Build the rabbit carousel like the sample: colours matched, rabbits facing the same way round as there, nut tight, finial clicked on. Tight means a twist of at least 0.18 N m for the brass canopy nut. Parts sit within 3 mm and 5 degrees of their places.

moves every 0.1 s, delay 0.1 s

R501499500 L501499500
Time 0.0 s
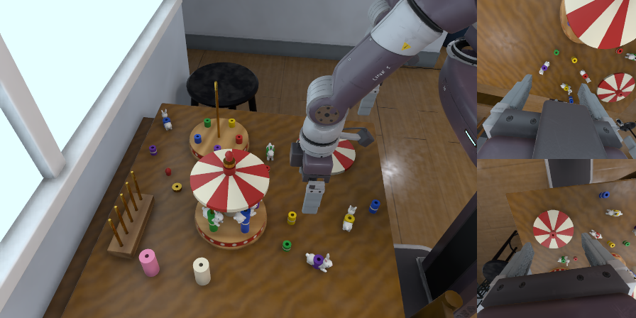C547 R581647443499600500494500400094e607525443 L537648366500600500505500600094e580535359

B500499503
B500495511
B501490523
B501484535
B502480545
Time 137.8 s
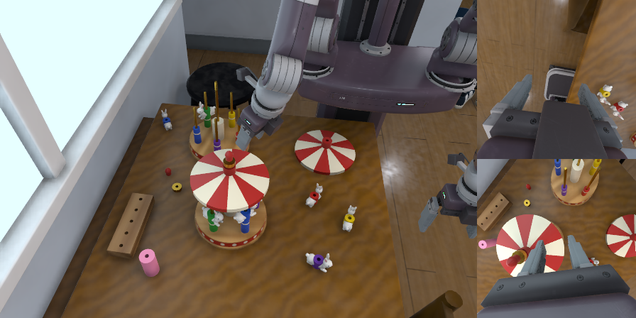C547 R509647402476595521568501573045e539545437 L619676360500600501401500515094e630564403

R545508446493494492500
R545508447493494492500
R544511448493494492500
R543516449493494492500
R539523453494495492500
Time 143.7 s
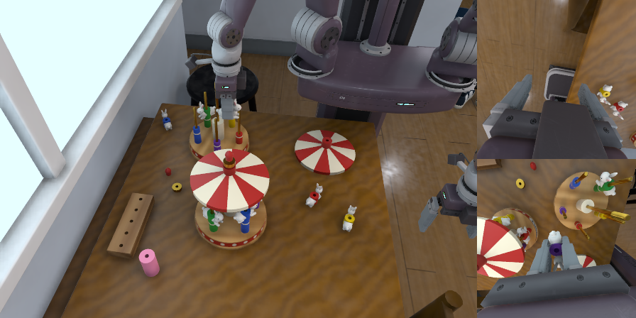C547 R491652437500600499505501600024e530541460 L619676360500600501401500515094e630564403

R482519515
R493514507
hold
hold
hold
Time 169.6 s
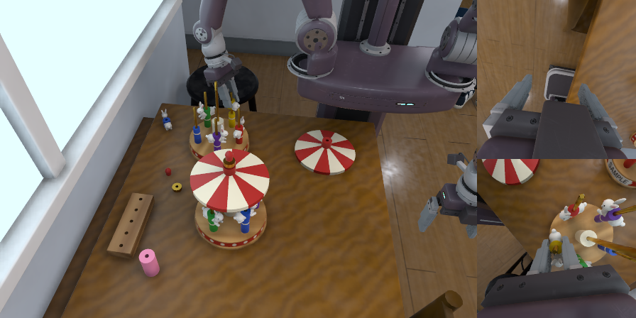C547 R495675473527594479439500420024e507556481 L619676361500600501401500515094e630564403

R502512501
R502503500500500501500
hold
hold
R500500501500500500513
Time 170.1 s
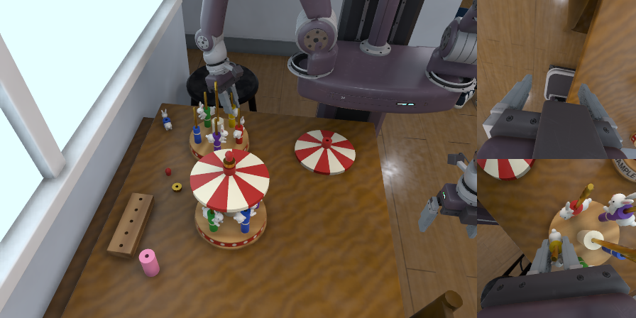C547 R495679473526594479439499420024e503560482 L619676361500600501401500515094e630564403

hold
hold
R501499500
R501496501
R497484504
R492469507501501501500
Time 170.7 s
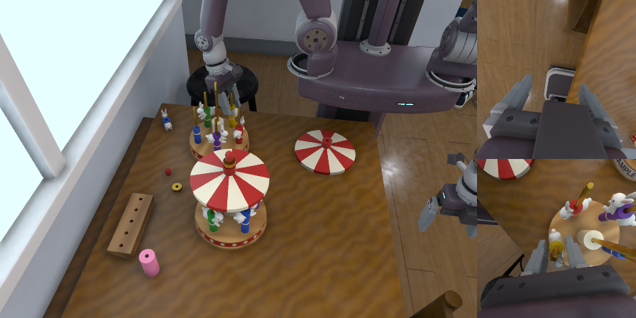C547 R495679473526594479439499420037e503560482 L619676361500600501401500515094e630564403

R489454509503502503500
R487447510504503505519
R487455508504503505500
R483469506503503504500
R467488505504503504500
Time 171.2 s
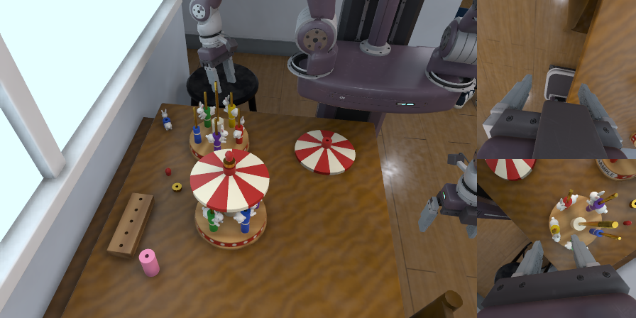C547 R489658477519597483436499423056e518546480 L619676361500600501401500515094e630564403

R450504505505503505500
R441516505505504506500
R439521505505505507500
R439525506506505507500
R442528506506504507500
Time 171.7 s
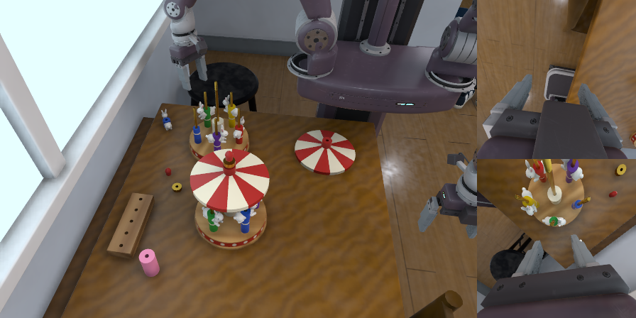C547 R464660479510599490431500427056e506553480 L619676361500600501401500515094e630564403

R449535505506504507500
R459540504505504507500
R475538503504502505500
R488531502
R497518501
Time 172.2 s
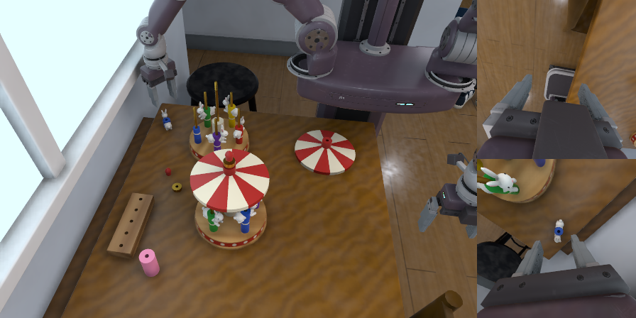C547 R440678482501600499427500432056e488571479 L619676361500600501401500515094e630564403

hold
R501500500
hold
R501501500
R501510501500501501500
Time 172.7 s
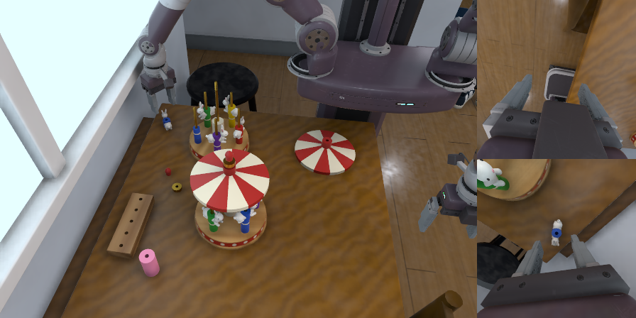C547 R439683482500600500427500432056e486574479 L619676361500600501401500515094e630564403

R501521501
R500530500
R500534500
R501530500
R502521500
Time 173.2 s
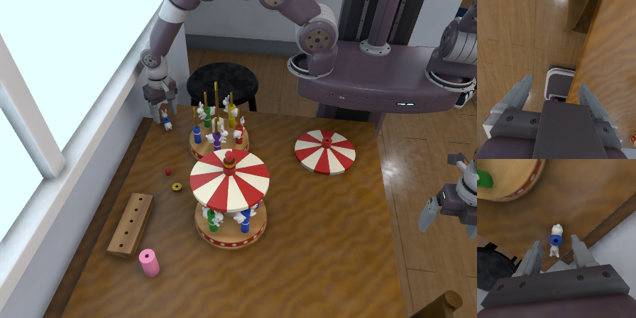C547 R439695481499600500426500432056e482583479 L619676361500600501401500515094e630564403

R502510500
hold
hold
R501499501499501500460
R501499501499501500460
